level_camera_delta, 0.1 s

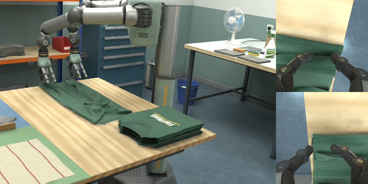R -364 677 2269, 0 100 1, 69 1 -73, 35, tips 0 -27 145, 23 103 129, 0 25 146, -23 102 129. L -523 676 2118, 1 100 0, -64 1 77, 35, tips 0 27 145, 23 -103 129, 0 -26 147, -23 -103 129. Base. Camera 733, 2 32 95, 100 -8 0

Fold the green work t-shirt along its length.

R502507494499507501501t500500500i500500500m500500500r500500500 L489508506500500501501t500500500i500500500m500500500r500500501 B500500500
